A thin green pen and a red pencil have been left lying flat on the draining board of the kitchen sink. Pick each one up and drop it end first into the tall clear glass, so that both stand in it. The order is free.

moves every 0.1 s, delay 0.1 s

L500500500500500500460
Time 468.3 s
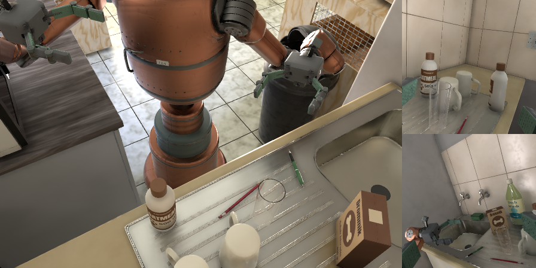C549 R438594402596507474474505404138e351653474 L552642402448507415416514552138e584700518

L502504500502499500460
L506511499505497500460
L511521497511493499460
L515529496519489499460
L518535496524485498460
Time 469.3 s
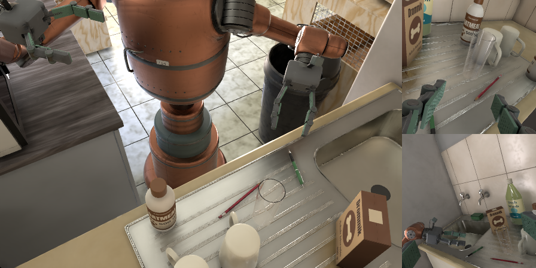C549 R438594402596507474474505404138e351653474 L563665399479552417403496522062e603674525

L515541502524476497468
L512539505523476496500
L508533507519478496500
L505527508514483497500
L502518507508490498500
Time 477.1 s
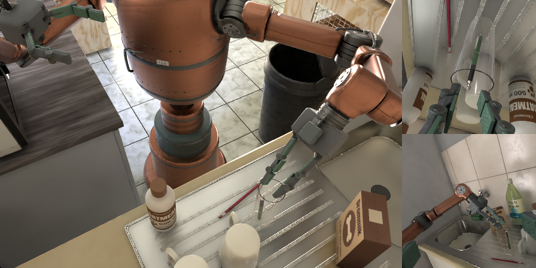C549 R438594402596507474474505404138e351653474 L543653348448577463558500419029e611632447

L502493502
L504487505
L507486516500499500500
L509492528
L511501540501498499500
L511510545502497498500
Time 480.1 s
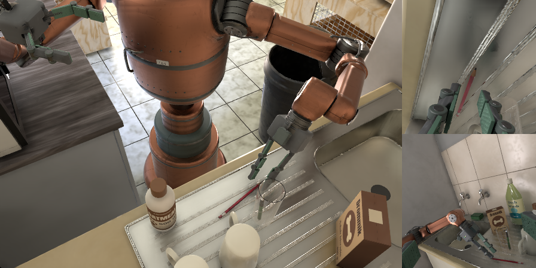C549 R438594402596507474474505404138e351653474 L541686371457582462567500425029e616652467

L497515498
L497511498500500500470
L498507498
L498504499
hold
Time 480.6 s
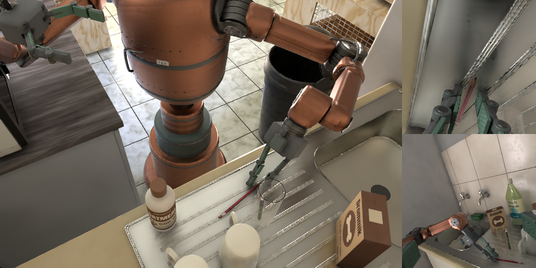C549 R438594402596507474474505404138e351653474 L540691370457582462566500425018e616654466

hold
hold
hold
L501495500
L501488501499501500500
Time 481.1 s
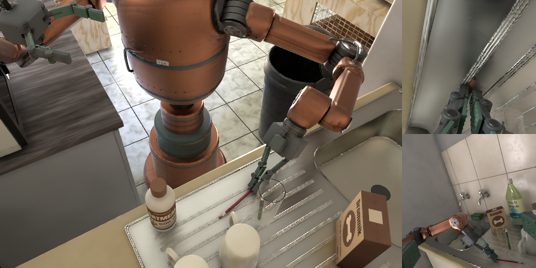C549 R438594402596507474474505404138e351653474 L539691370457582462566500425006e616654466

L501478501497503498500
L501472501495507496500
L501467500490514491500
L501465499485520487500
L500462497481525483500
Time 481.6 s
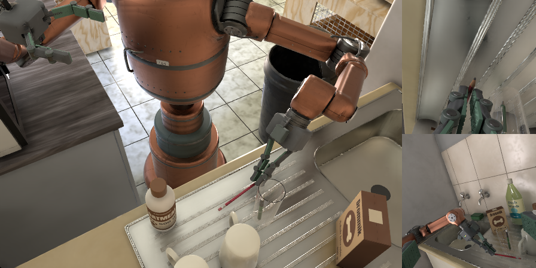C549 R438594402596507474474505404138e351653474 L540680370458581459555487418007e616650465

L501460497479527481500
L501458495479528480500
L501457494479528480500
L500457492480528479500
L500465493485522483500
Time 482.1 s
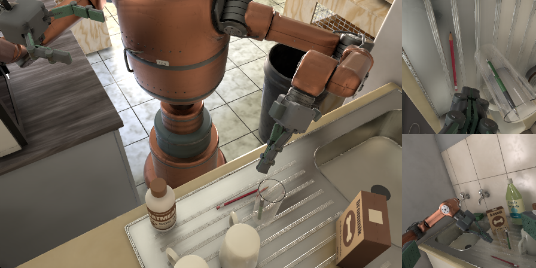C549 R438594402596507474474505404138e351653474 L541663368463579451511451414000e616645462

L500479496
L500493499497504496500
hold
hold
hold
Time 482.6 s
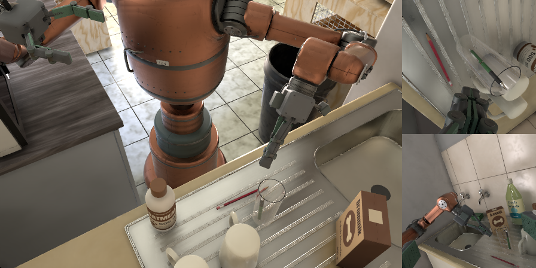C549 R438594402596507474474505404138e351653474 L541657367465578448496444417000e616642460

L500507503502498502530
L502515506506496505500
L504525508512491511500
L505531507518487516500
L506535506522483518500
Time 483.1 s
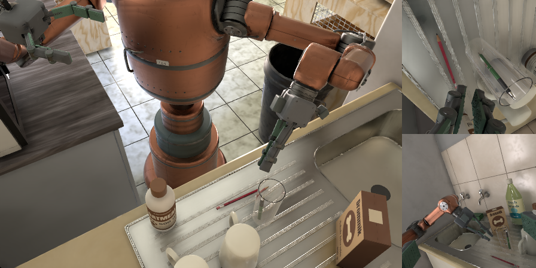C549 R438594402596507474474505404138e351653474 L541663369462579453505451413017e616644462

L506537504524481519500
L507536503525481518500
L507535502525482516500
L507531501520486512500
L505526500514490508500
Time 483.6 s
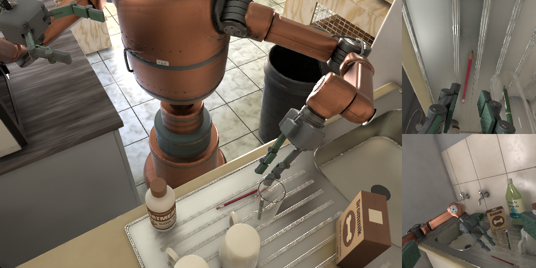C549 R438594402596507474474505404138e351653474 L544678370451582470538489408030e616650463

L503516500508495504500
L501507500
hold
hold
hold
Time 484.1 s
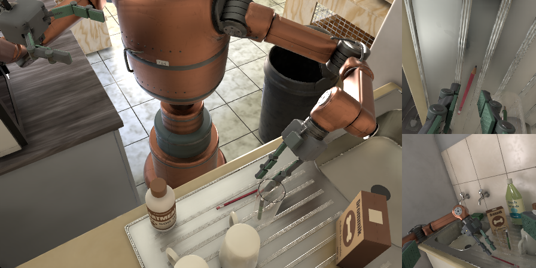C549 R438594402596507474474505404138e351653474 L545684370448582475544501410030e615651463

L499505501499499500500
L498511501
L497516500
L497517499
L497515499
L497511499500500499470
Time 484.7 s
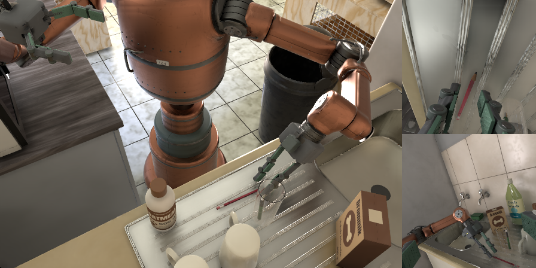C549 R438594402596507474474505404138e351653474 L544689370449582474545500411030e615654463

L497507499
L498503499
L499502500
hold
L500501500
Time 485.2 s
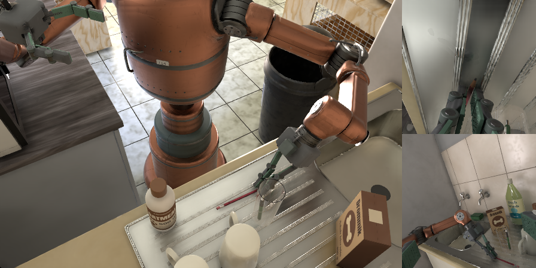C549 R438594402596507474474505404138e351653474 L544691369449582474545500411006e615654463

hold
hold
L501495501
L501487501499500500500
L501477501497503498500
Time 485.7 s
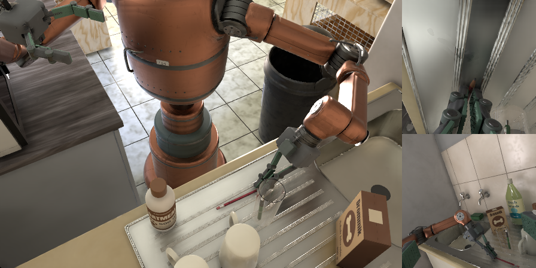C549 R438594402596507474474505404138e351653474 L544691369449582474545499411005e615653463

L501469501493506496500
L501463500487513492500
L500459499482520489500
L499455497478525486500
L499453496477527484500
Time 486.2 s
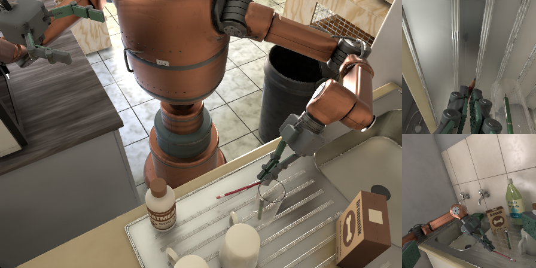C549 R438594402596507474474505404138e351653474 L544677369452582469529481406005e616648462

L499451494476527482500
L499450493476527481500
L498450490477527480500
L498451488478527480500
L497452485479527479500
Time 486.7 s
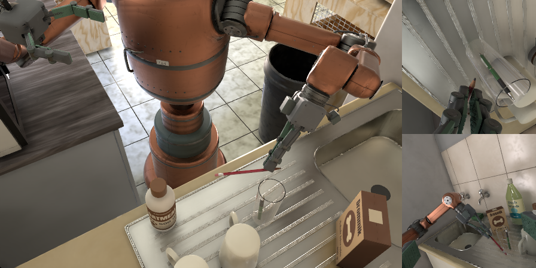C549 R438594402596507474474505404138e351653474 L544656366460581458482448416005e615640456

L497453483479527478500
L497454481479527477500
L497456480480526477500
L497458479481526476500
L497460478481526475500
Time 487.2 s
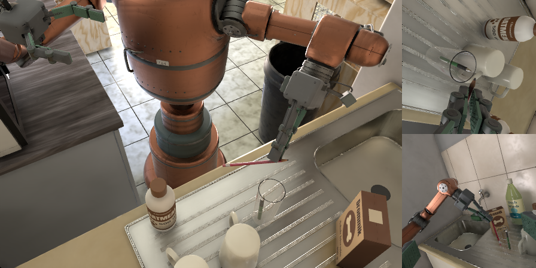C549 R438594402596507474474505404138e351653474 L543639359467580449440441446005e613630450

L497463478482526474500
L497466478482525474500
L497470479483525473500
L498475479484524473500
L498482481485524472500
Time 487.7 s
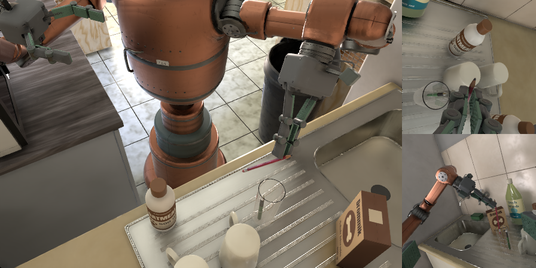C549 R438594402596507474474505404138e351653474 L542622349476576439406465493005e608615443

L498489482486522473500
L499497485489518478500
L499501488492512485500
L500503493496507492500
hold
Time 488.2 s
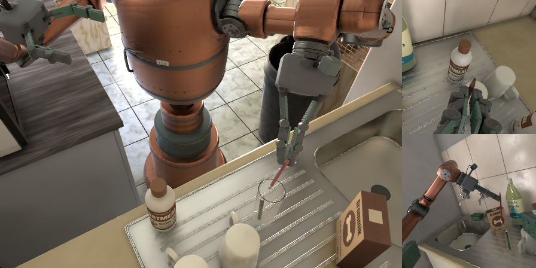C549 R438594402596507474474505404138e351653474 L541619342483572432403499523005e606611442

hold
hold
L500504501
L500510501
L501521503e505510505
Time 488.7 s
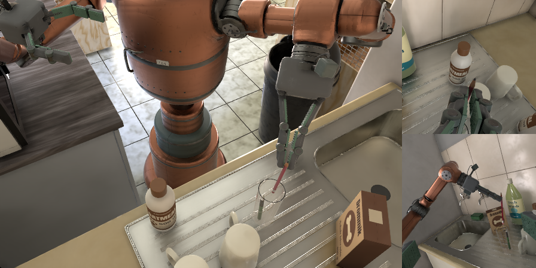C549 R438594402596507474474505404138e351653474 L541620342483571432403500524005e607612442

L501531505
L502540508
L502543509500500501500
L502545509
L502545509
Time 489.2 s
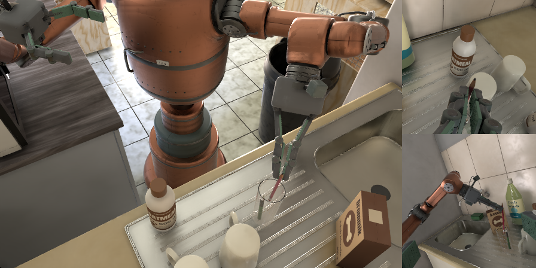C549 R438594402596507474474505404138e351653474 L542636344483571432403500524005e611621446

L501544509
L501540509e507517513
L501532507e505513510
L501522505501500500524
L501511503
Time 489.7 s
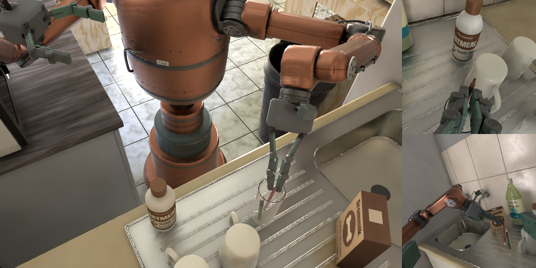C549 R438594402596507474474505404138e351653474 L542651347483571432403500524005e613628450

hold
hold
hold
hold
hold
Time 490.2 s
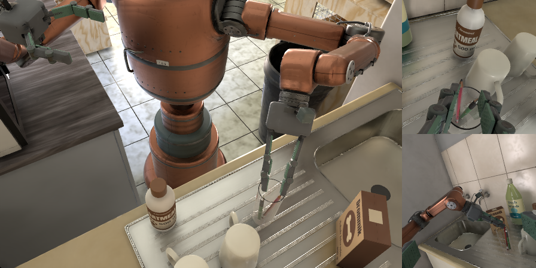C549 R438594402596507474474505404138e351653474 L543653348483572433403500524030e613630451

hold
hold
L501492503
L502484507500500500540
L503470514499500500540
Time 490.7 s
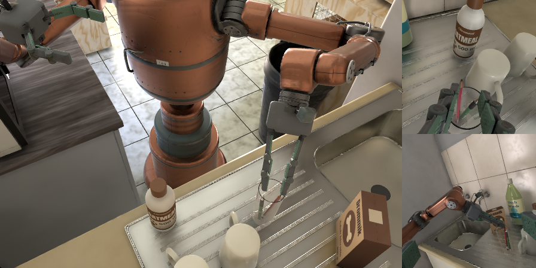C549 R438594402596507474474505404138e351653474 L543651348483572433403500524030e613630451

L504460520500500500540
L505450524500500500540
L506447525500500500540
L506450523500500499540
L505456520500500499540
